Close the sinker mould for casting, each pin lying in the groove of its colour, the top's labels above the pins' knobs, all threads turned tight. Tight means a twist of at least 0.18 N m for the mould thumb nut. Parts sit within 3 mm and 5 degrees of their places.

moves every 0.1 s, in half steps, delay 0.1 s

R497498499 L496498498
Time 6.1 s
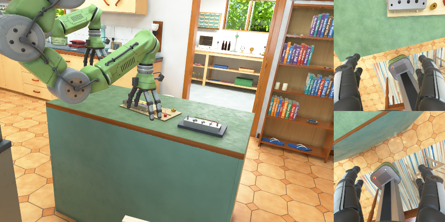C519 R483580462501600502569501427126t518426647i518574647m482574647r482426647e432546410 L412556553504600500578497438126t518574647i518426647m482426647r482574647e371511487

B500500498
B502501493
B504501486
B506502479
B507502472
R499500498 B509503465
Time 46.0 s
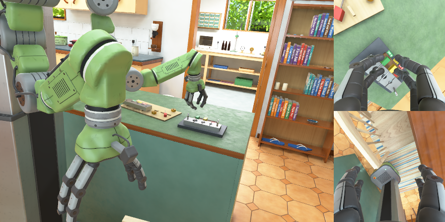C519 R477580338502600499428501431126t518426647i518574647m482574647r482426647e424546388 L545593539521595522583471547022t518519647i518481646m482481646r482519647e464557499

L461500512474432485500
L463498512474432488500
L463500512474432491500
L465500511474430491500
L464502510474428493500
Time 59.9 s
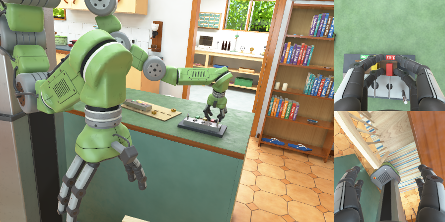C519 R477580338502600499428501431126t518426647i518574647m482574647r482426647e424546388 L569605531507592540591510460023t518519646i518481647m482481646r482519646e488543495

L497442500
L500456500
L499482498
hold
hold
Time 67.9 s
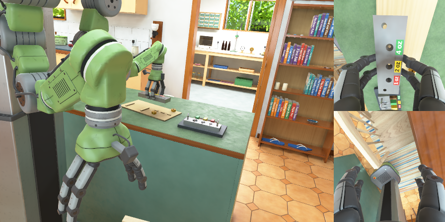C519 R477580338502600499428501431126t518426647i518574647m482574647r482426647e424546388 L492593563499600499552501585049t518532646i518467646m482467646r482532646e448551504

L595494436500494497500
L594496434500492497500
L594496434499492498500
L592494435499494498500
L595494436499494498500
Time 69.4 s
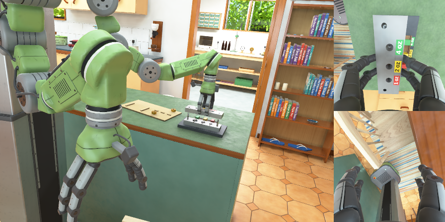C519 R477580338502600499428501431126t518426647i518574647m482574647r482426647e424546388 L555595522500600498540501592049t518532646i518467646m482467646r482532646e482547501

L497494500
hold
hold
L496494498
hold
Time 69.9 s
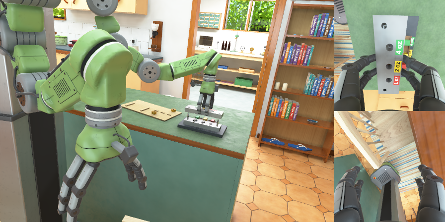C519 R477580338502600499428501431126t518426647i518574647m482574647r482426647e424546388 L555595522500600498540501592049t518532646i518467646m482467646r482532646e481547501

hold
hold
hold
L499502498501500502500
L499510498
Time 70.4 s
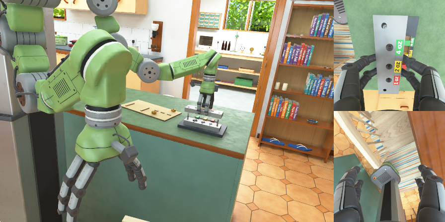C519 R477580338502600499428501431126t518426647i518574647m482574647r482426647e424546388 L554595522500600498540501592049t518532646i518467646m482467646r482532646e481547501

L497514500
L497512500
L497508500502500499500
L497506500
hold
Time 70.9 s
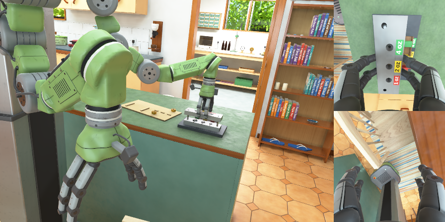C519 R477580338502600499428501431126t518426647i518574647m482574647r482426647e424546388 L554599522500600499540501592049t518532646i518467646m482467646r482532646e481548501

hold
hold
L499496498
L499496498500502500500
hold
hold
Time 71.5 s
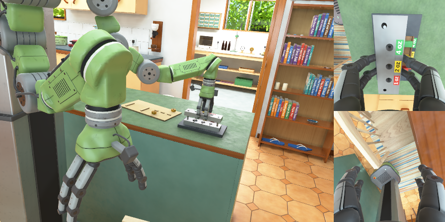C519 R477580338502600499428501431126t518426647i518574647m482574647r482426647e424546388 L554600522500600499541501591049t518532646i518467646m482467646r482532646e481548501

L499494498
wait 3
L497496497
L497498497
L497502497499498498500
L499504498
L497504500500500500500
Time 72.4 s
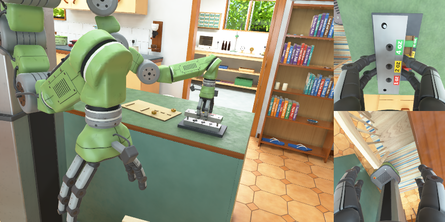C519 R477580338502600499428501431126t518426647i518574647m482574647r482426647e424546388 L555600522500600499540501592049t518532646i518467646m482467646r482532646e481548501

L497504500
hold
hold
L496498498
L496492498
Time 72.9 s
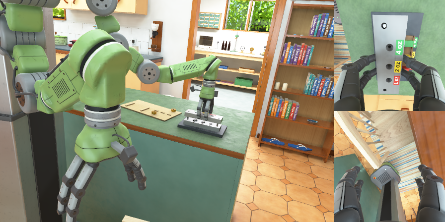C519 R477580338502600499428501431126t518426647i518574647m482574647r482426647e424546388 L555601522500600499540501592049t518532646i518467646m482467646r482532646e481548501

L496488498500500497500
L499484498
L497486500
hold
hold
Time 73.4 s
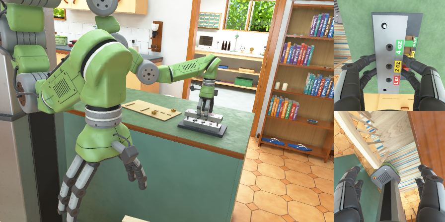C519 R477579338502600499428501431126t518426647i518574647m482574647r482426647e424546388 L555600522501600499540501592049t518532646i518467646m482467646r482532646e480549501

hold
L499496498501500502500
hold
L497494497501500502500
hold
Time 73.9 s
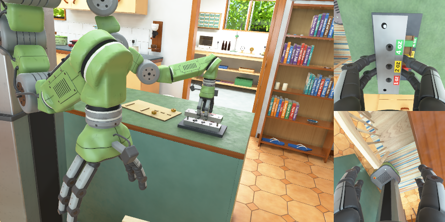C519 R477580338502600499428501431126t518426647i518574647m482574647r482426647e424546388 L555600522500600499540500592049t518532646i518467646m482467646r482532646e481548501

L497494500
hold
hold
hold
L497496500
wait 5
L497498500
L497504500
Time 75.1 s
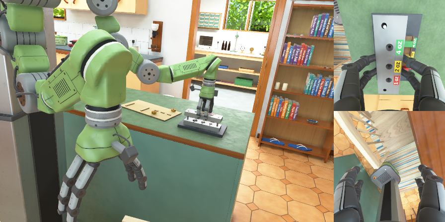C519 R477580338502600499428501431126t518426647i518574647m482574647r482426647e424546388 L554600522500600500540500592049t518532646i518467646m482467646r482532646e481548501

L497506500
L499504498
hold
hold
hold
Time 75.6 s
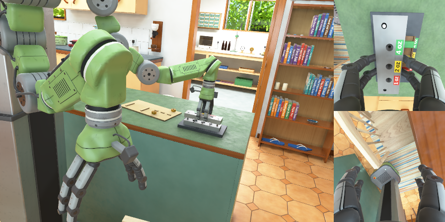C519 R477580338502600499428501431126t518426647i518574647m482574647r482426647e424546388 L555602522500600500540500592049t518532646i518467646m482467646r482532646e481549501

L497502500
L497510500
L496512498497500500500
L496508498
L497506500500500500500
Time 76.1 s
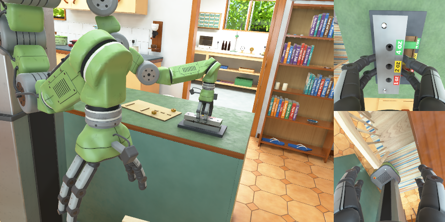C519 R477580338502600499428501431126t518426647i518574647m482574647r482426647e424546388 L554605522500600498540501592049t518532646i518467646m482467646r482532646e481549501

L497504500
hold
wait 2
L499498498t500484496i500524494m500525493r500476494
Lt500499500i500501500m500501500r500499500
Lt500501500i500499500m500499500r500501500
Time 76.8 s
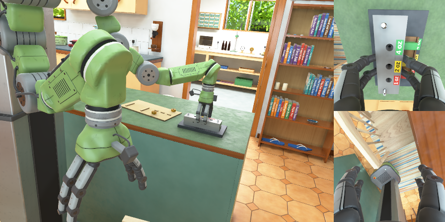C519 R477580338502600499428501431126t518426647i518574647m482574647r482426647e424546388 L554606522500600499540501592049t518532646i518467646m482467646r482532646e480550501

Lt500501500i500499500m500499500r500501500
Lt500501500i500499500m500499500r500501500
Lt500502500i500498500m500498500r500502500
Lt500506500i500494500m500494500r500506500
Lt500506500r500506500
Li500496500m500496500
Li500499500r500502500
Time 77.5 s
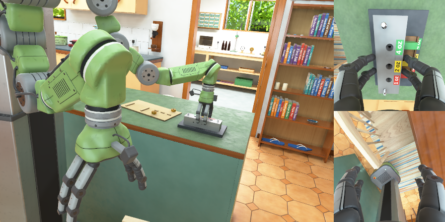C519 R477580338502600499428501431126t518426647i518574647m482574647r482426647e424546388 L555606522500600499540501591063t518539646i518460646m482460646r482539646e481550501

hold
L497498500
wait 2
L497486500
L497470500
L497450500
L497442500
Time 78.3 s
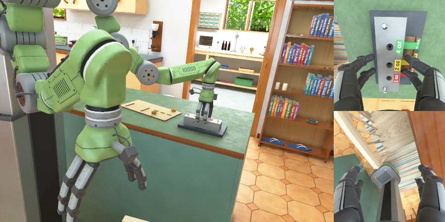C519 R477580338502600499428501431126t518426647i518574647m482574647r482426647e424546388 L554604522500600499540501591066t518541646i518459646m482459646r482541646e481549501

L500456500
hold
hold
hold
hold
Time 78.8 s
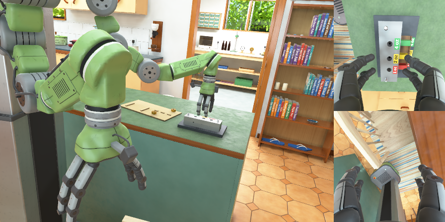C519 R477580338502600499428501431126t518426647i518574647m482574647r482426647e424546388 L554596522500600499540501591066t518541646i518459646m482459646r482541646e482547501

L481498524502484493500t500497500i500503500m500503500r500497500
L462498548506466485500t500492500i500509500m500508500r500492500
L448498565506452479500t500488500i500512500m500512500r500488500
L446498569506442476500t500488500i500512500m500512500r500488500
L449500569503436479500t500489500i500512500m500512500r500488500
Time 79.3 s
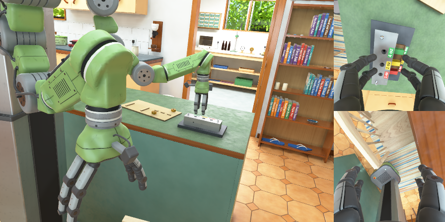C519 R477580338502600499428501431126t518426647i518574647m482574647r482426647e424546388 L549596530509600503521496598052t518534646i518466646m482465646r482534646e473552502

L452500567500436482500t500490500i500511500m500511500r500489500
L456500566498436486500t500493498i500511497m500511497r500489497
L455502564497434490500t500499500i500501500m500501500r500499500
L455502564492432494500t500499500i500502500m500502500r500498500
L453502566490432498500t500488497i500516495m500516495r500484495
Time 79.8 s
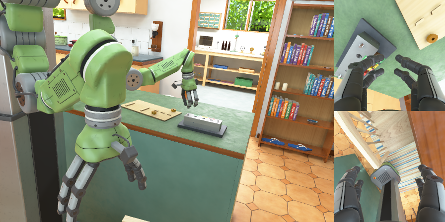C519 R477580338502600499428501431126t518426647i518574647m482574647r482426647e424546388 L537596548520597511464497593023t518520645i518481645m482481645r482519645e462558503

L455504567487434503500t500500501i500500501m500500501r500500501
L455508567484436509500t500497500i500506499m500506499r500494499
L454512570482436513500t500505502i500492503m500492503r500508503
L454516570482438515500
L459518563484450516500
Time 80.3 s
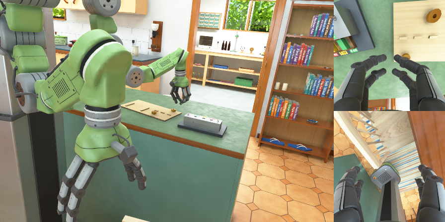C519 R477580338502600499428501431126t518426647i518574647m482574647r482426647e424546388 L525598565510599508418504557015t518517646i518486645m482485645r482514645e463556511

L466518550489462512500
L479512528495480507500
L489502509498492501500
hold
hold
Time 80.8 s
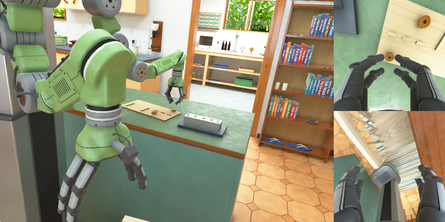C519 R477579338502600499428501431126t518426647i518574647m482574647r482426647e424546388 L518602576500600500405500531022t518519646i518481646m482480646r482519646e466552520

hold
hold
L500524503
L501548504
L500554503
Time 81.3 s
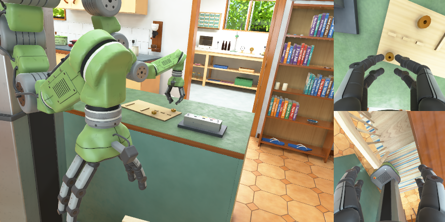C519 R477580338502600499428501431126t518426647i518574647m482574647r482426647e424546388 L519603576500600500405500531022t518519646i518481646m482480646r482519646e466552520

L498544501500500500500
L499532498
L499520498
L499508498
hold
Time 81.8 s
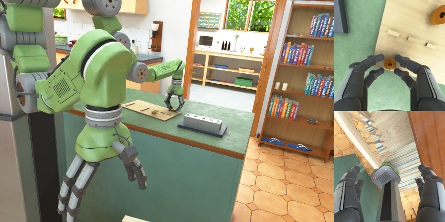C519 R477579338502600499428501431126t518426647i518574647m482574647r482426647e424546388 L519614576500600500405500531022t518519646i518481646m482480646r482519646e466553520

hold
hold
L497496500
L494496500
hold
hold
